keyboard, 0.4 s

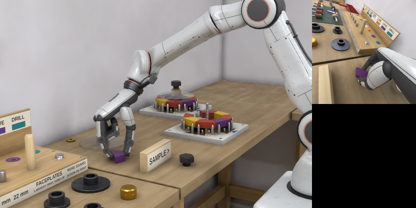R -123 476 1424, 13 97 -20, -96 7 -28, 15, tips 21 41 176, 22 91 178, 9 63 89, -14 60 80, -31 59 72. Base. Camera 503, 0 22 97, 100 1 0

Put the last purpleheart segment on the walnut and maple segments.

> d17 r19 w23 e3 x15
